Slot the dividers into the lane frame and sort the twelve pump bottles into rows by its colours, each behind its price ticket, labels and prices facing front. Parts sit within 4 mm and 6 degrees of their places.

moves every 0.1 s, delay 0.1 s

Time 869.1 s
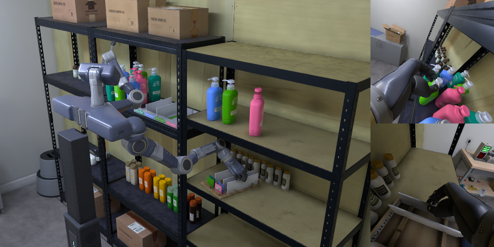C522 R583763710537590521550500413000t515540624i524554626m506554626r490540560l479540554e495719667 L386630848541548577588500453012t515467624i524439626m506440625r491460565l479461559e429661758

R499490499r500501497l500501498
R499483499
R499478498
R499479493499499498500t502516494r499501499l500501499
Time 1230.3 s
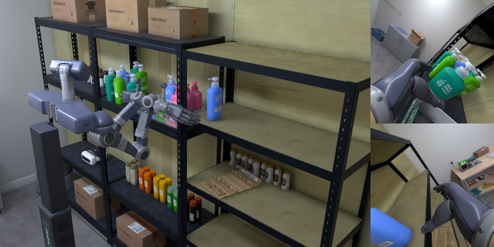C522 R512660694589535530533497406096t511487622i522612622m504614625r486613619l471606601e437719707 L415673828509522597600500490096t515512623i521395625m504394625r487393621l472396602e386718759

hold
hold
hold
hold
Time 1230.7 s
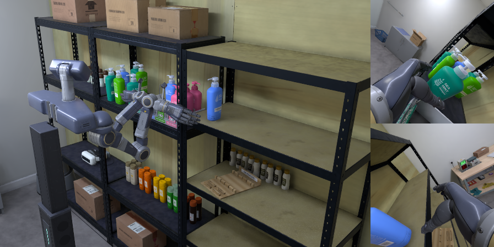C522 R511660694589535530533497406096t511487622i522612622m504614625r486613619l471606601e437719707 L415673830509522597600500491096t515512623i521395625m504394625r487393621l472396602e387717759

hold
L498500501
hold
hold
hold
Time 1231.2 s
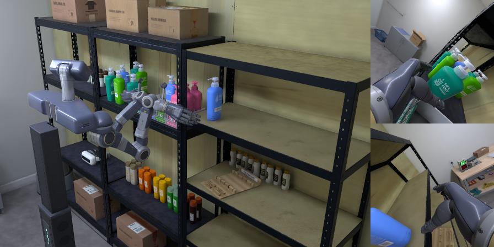C522 R512660694589535530533497406096t511487622i522612622m504614625r486613619l471606601e437719707 L415673830509522597600500491096t515512623i521395625m504394625r487393621l472396602e387717759

hold
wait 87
L498499507e504496499
L499499515500499500500e505494498
L500500519e505492502
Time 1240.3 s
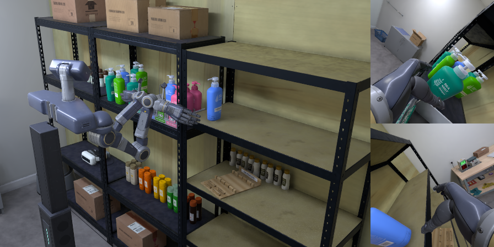C522 R511660694589535530533497406096t511487622i522612622m504614625r486613619l471606601e437719707 L415673832508522597600500492096t515512623i521395625m504394625r487393621l472396602e388716758

L499500520500499500500
L498499518
L499499515500499500500
L499499511
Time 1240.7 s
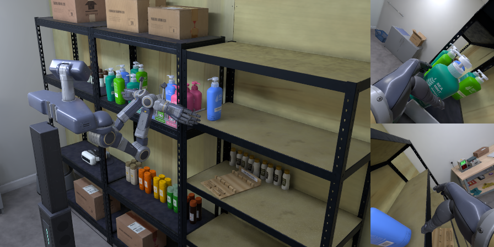C522 R512660694589535530533497406096t511487622i522612622m504614625r486613619l471606601e437719707 L415673841507522597600500493096t515512623i521395625m504394625r487393621l472396602e389713761

L499499508
hold
L498500500
hold
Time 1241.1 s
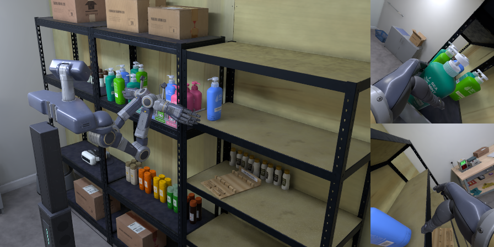C522 R511660694589535530533497406096t511487622i522612622m504614625r486613619l471606601e437719707 L416673844506522597600500494096t515512623i521395625m504394625r487393621l472396602e389712762

hold
Lt500495501i500502500m500502500r500502500l500501501
Lt500486501i500510501m500510500r500511500l500507504
Lt500484501i500510501m500512500r500512500l500509505
L499499500t500493500i500498499m500512500r500512500l500508504
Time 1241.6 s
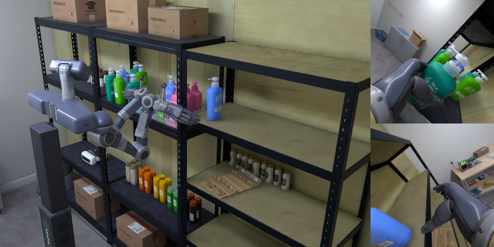C522 R511660694589535530533497406096t511487622i522612622m504614625r486613619l471606601e437719707 L416673844506522597600500493087t515505624i521402626m504402625r487402621l472401605e389713762

Lt500488502i500502501m500501500r500503500l500503501
Lt500473501i500513503m500504501r500504501
Lt502455497i500523503m501509500r501506501
Lt502453495i500522502m501511500r501507501
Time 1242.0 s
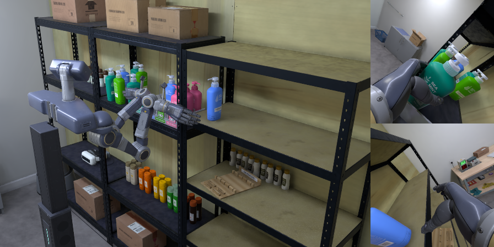C522 R512660694589535530533497406096t511487622i522612622m504614625r486613619l471606601e437719707 L416673844506522597600500494084t515502625i521402626m504404625r487403622l472404606e389712762

Lt502453494i500523501m501512499l500501501
hold
Li499520501r501507501
hold
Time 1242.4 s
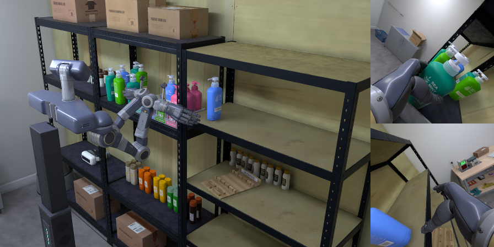C522 R511660694589535530533497406096t511487622i522612622m504614625r486613619l471606601e437719707 L415673844506523597600500494081t515500625i521405626m504404625r487404622l472405607e389712762

L499496499
L499492498500501500500
L499486497500502500500
L499480497501503500500
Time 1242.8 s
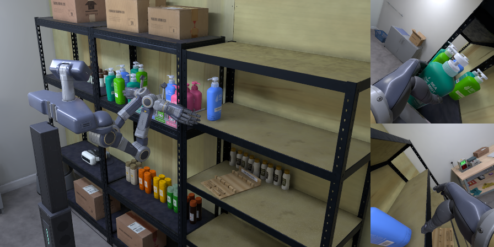C522 R512660694589535529533497406096t511487622i522612622m504614625r486613619l471606601e437719707 L416671844507523597600500492081t512500625i520405626m504404625r487403622l472405607e389711763

L499476495501504500500t506455494
L498475493501507500500
L497475492501510500500
L497476493500511500500
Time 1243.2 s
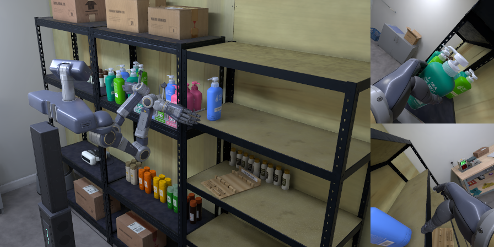C522 R511660694589535530533497406096t511487622i522612622m504614625r486613619l471606601e437719707 L416661842518523596598500482081t513500625i520405626m504404625r487403622l472405607e390710763

L497475493500512500500
L497475492500513500500
L499473492500514500500
L502470492501516499500t507455494m500512500r500507501
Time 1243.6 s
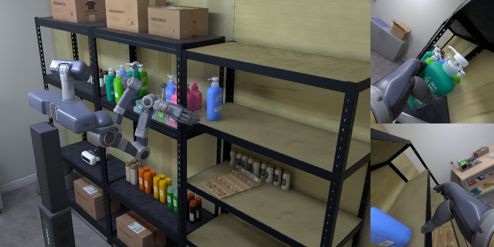C522 R511660694589535529533497406096t511487622i522612622m504614625r486613619l471606601e437719707 L417651840537523590593500462081t513500625i520405626m504404625r487403622l472405607e391708762

L508470492501517499500
L515471492501517500500
L523476491500518500500
L530483490500518500500
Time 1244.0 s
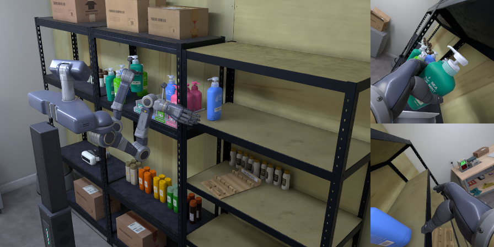C522 R511660694589535529533497406096t511487622i522612622m504614625r486613619l471606601e437719707 L425639836560523577579500439081t515500625i520404626m503404625r486403622l472405607e395701761

L532491490501517500500
L529497491500516499500
L525506495500517499500
L521515500501517500500
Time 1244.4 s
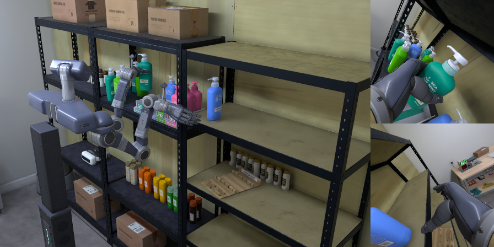C522 R512660694589535529533497406096t511487622i522612622m504614625r486613619l471606601e437719707 L440639832578522559560500420081t516500625i519404626m503404625r486404622l472405607e396701759

L517526507500517500500t503455494i501520502
L514534512500518500500
L512537516500517499500
L511537517500516499500
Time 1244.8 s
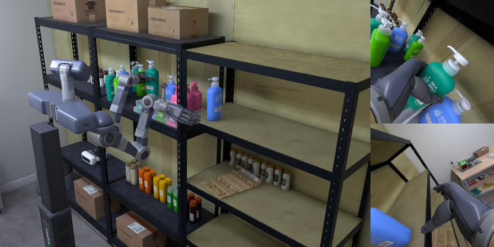C522 R512660694589535530533497406096t511487622i522612622m504614625r486613619l471606601e437719707 L448653837591522536537500407081t514500625i520404626m503404625r486403622l472405607e390711761

L511530517501512500500
L512522516500507500500
L512514513500503500500
L511508510
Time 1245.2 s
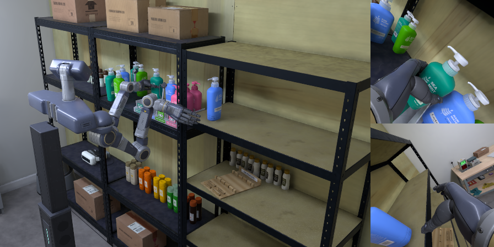C522 R511660694589535530533497406096t511487622i522612622m504614625r486613619l471606601e437719707 L455665844594522524525500403081t514500625i520404626m503404625r486403622l472405607e386716764

L506503505
L500499501500500499500
hold
hold
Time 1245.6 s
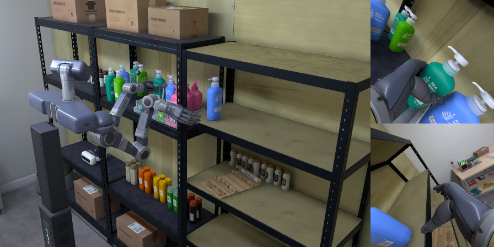C522 R512660694589535529533497406096t511487622i522612622m504614625r486613619l471606601e437719707 L457667846595522524524500403081t514500625i520404626m503404625r486403622l472405607e386716764

L498497498
hold
L499496497
hold
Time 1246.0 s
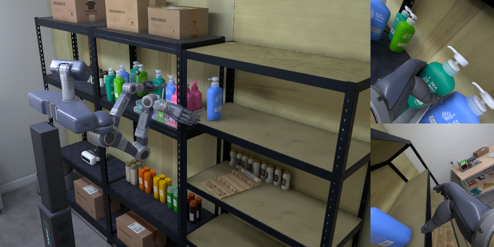C522 R511660694589535529533497406096t511487622i522612622m504614625r486613619l471606601e437719707 L457666846595522524525500403081t514500625i520404626m503404625r486403622l472405607e386715764

hold
hold
L500500501
L503503503500500501500
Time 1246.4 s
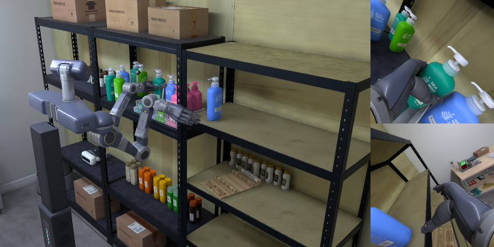C522 R511660694589535529533497406096t511487622i522612622m504614625r486613619l471606601e437719707 L458667846595522524524500403081t514500625i520404626m503404625r486403622l472405607e386715764

L505504505
L504504504
L502505502
L501504501
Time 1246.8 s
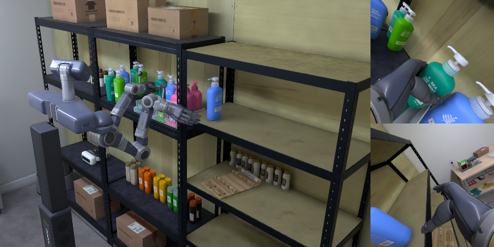C522 R512660694589535529533497406096t511487622i522612622m504614625r486613619l471606601e437719707 L460670848594523524524500403081t514500625i520404626m503404625r486403622l472405607e386715765

L499503500
L498502499500500500500
hold
hold
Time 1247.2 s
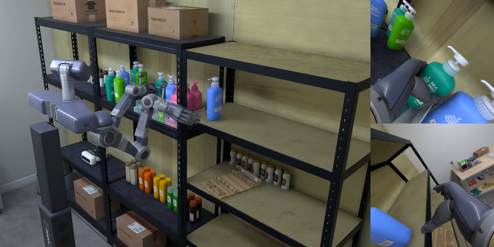C522 R511660694589535530533497406096t511487622i522612622m504614625r486613619l471606601e437719707 L461672849594523524524500403081t514500625i520404626m503404625r487403622l472405607e385716765

hold
Lt501484501i500501501m500492500r500494500l500494497
Lt496513498i500492499m500483498r499488498l499491495
Lt496511498i500490498m500482497r499484496
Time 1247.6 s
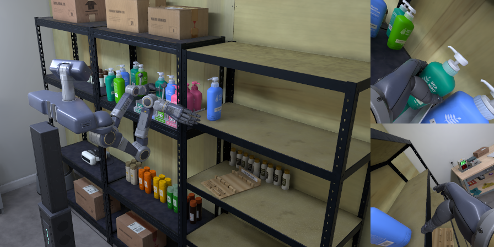C522 R512660694589535529533497406096t511487622i522612622m504614625r486613619l471606601e437719707 L461671848594523524524500403088t514500625i520398625m503397625r486398622l473402606e385716765

Lt497511498i501489496m500484497r499487496l499492496
L499502498t499506499i502486494m500495500r500494499l498493496
Lt501499500i503487493m500501501r500500501l498493496
L500501499t501495501i501496498r501502502
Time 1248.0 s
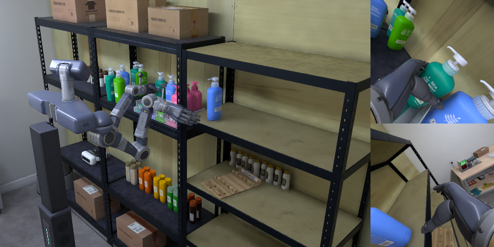C522 R511660694589535530533497406096t511487622i522612622m504614625r486613619l471606601e437719707 L460671848594523524524500403096t511512622i521384620m503384624r486386619l471395602e385716765

Lt501493502i500503502
Lt501496501m501501501r501500500
Lt501499500i500502501
Lt500499500
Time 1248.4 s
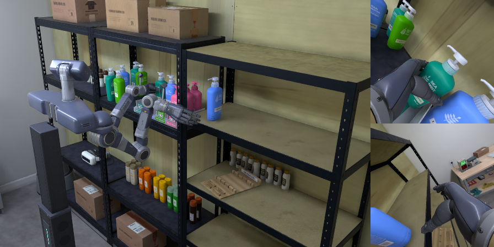C522 R511660694589535529533497406096t511487622i522612622m504614625r486613619l471606601e437719707 L461672848594523524524500403096t512506624i522387621m504387625r487387620l470392600e385716765

Lt500499500
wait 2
L499500500
hold
L498500500
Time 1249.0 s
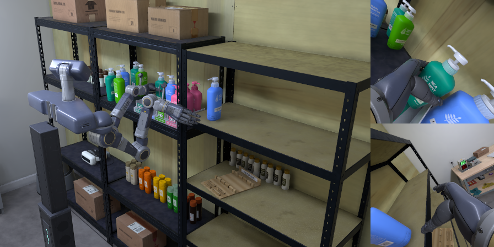C522 R511660694589535530533497406096t511487622i522612622m504614625r486613619l471606601e437719707 L461672849594523524524500403096t512504624i522388622m504387625r487387620l470392600e385716765

hold
hold
hold
R494494504501499499500 L495498495
R489487509502498497500 L490498491
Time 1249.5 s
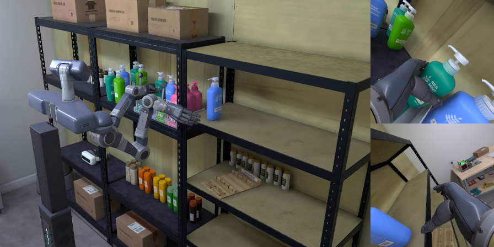C522 R511659695589534530533497406096t511487622i522612622m504614625r486613619l471606601e437719708 L460672848594523524524500403096t512504624i522388622m504387625r487387620l470392600e385716764

R484482514503497496500 L484498489
R481479516503496496500 L478499489
R481479517503496496500 L472497491500499500500
R484480515503497496500 L467495493500497500500
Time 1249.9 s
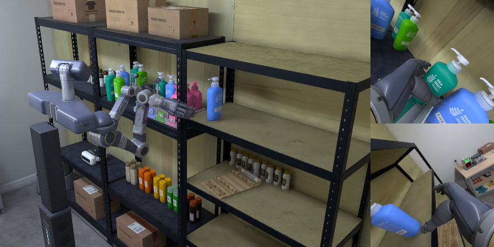C522 R504650702589527536538499408096t511487622i522612622m504614625r486613619l471606601e436714712 L451671844594523524525500403096t512504624i522388622m504387625r487387620l470392600e383721762

R487484512502497497500 L463491495499494500500
R490489509502498497500 L460488496498491500500
R495494504501499498500 L456486496498489501500
L454485495498488501500
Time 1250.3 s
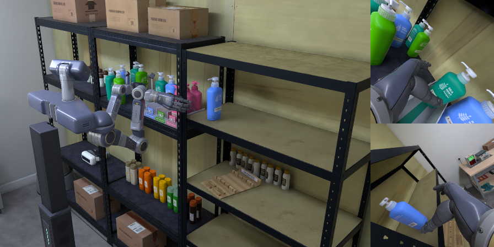C522 R500645707589523540541500409096t511487622i522612622m504614625r486613619l471606601e434712715 L433667843590524536537498407096t512504624i522388622m504387625r487387620l470392600e382722762

R499499498 L453484495499487500500
L452484496501487500500
L452484498501486500500
L452485500501486500500
